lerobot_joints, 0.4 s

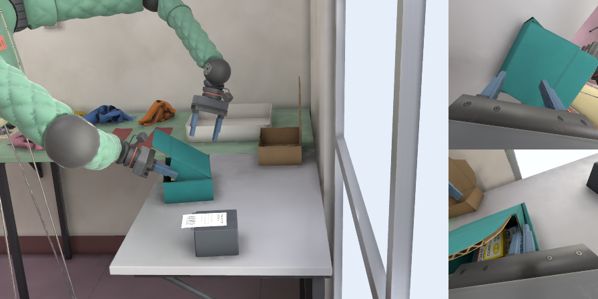R joints 65 36 -113 123 -13 -85 114, 634 -53 92, 88 6 -46, 2 -99 -10, 2. L joints 94 35 -118 99 113 -59 -14, 724 88 168, -26 -27 -93, -87 -36 34, 70. Torso joints 804. Base. Camera 861 -1735 736, -4 95 -32, 100 2 -5
{"right_j1.pos": 64.6, "right_j2.pos": 36.3, "right_j3.pos": -112.8, "right_j4.pos": 123.4, "right_j5.pos": -12.8, "right_j6.pos": -85.5, "right_j7.pos": 113.7, "right_grip.pos": 2, "left_j1.pos": 93.9, "left_j2.pos": 35.2, "left_j3.pos": -117.9, "left_j4.pos": 99.1, "left_j5.pos": 112.6, "left_j6.pos": -58.6, "left_j7.pos": -14.1, "left_grip.pos": 64, "t1.pos": 803.6, "forward.pos": 0.0, "left.pos": 0.0, "turn_left.pos": 0.0}

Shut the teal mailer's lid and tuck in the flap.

{"right_j1.pos": 64.6, "right_j2.pos": 36.3, "right_j3.pos": -112.6, "right_j4.pos": 123.5, "right_j5.pos": -12.2, "right_j6.pos": -85.5, "right_j7.pos": 113.7, "right_grip.pos": 0, "left_j1.pos": 89.8, "left_j2.pos": 27.0, "left_j3.pos": -116.1, "left_j4.pos": 88.3, "left_j5.pos": 119.3, "left_j6.pos": -72.6, "left_j7.pos": -28.1, "left_grip.pos": 64, "t1.pos": 802.7, "forward.pos": 0.0, "left.pos": 0.0, "turn_left.pos": 0.0}
